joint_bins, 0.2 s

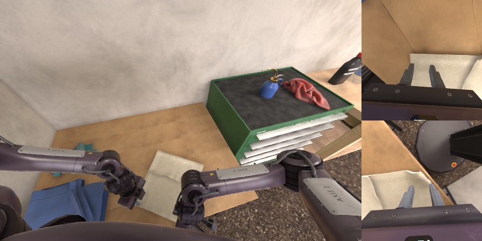R joints 59 14 -108 113 -72 -40 106, 214 17 820, 2 10 -99, -98 17 -1, 35. L joints 69 66 -119 126 -47 -28 38, 251 213 814, -2 -12 -99, 98 -18 0, 35. Torso joints 799. Base. Head 9 49. Camera 132 14 1508, 65 10 -75, 15 -99 0

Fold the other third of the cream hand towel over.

125 124 123 128 129 124 133 81 124 127 126 131 131 122 128 81 128 128 128 128 128 128
